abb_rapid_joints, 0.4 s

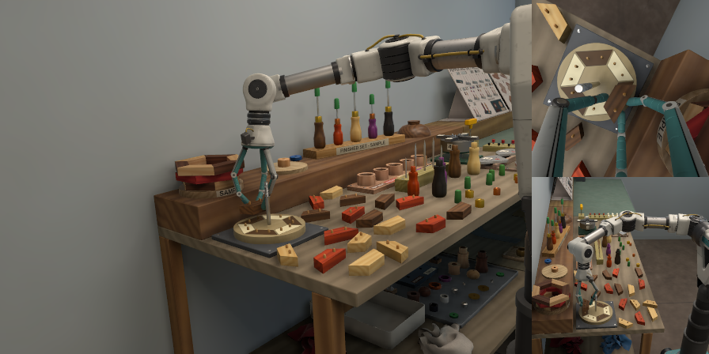R joints 93 22 -104 55 -74 74 -137, 687 -59 72, 2 15 -99, 98 -20 -1, 32, tips 0 -32 199, 14 11 198, -14 11 198. Torso joints 371. Base. Camera -88 832 403, 62 -75 -22, -78 -62 -7
MoveAbsJ [93.2,21.9,-103.9,55.2,-74.4,74.3,-137.4], vmax, fine, tool0;
g_MoveTo 31.6;
Set_thumb [0.0,-31.6,199.5];
Set_index [13.7,10.9,197.6];
Set_middle [-13.7,10.9,197.6];
Set_torso [370.8];
Set_base [0.0,0.0,0.0];

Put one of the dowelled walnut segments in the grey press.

MoveAbsJ [92.6,20.3,-103.5,53.1,-74.5,74.4,-142.2], vmax, fine, tool0;
g_MoveTo 17.1;
Set_thumb [0.0,-22.8,197.3];
Set_index [10.8,5.6,196.0];
Set_middle [-11.4,5.3,196.9];
Set_base [0.0,-0.1,0.0];
